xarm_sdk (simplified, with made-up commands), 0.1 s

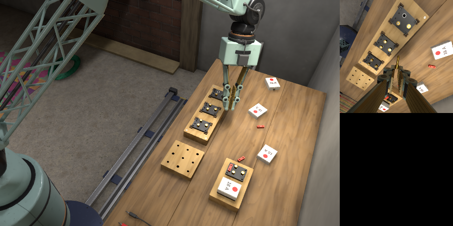R 655 -542 123, -34 -11 -93, 52 -85 -9, 9. Base. Camera -80 -690 886, 58 32 -75, 48 -88 0
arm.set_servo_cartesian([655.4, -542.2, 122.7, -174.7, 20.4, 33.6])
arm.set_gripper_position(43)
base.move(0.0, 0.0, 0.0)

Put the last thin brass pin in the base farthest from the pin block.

arm.set_servo_cartesian([685.3, -520.9, 132.4, -173.1, 36.1, 45.7])
arm.set_gripper_position(1)
base.move(-0.1, 0.0, 0.0)
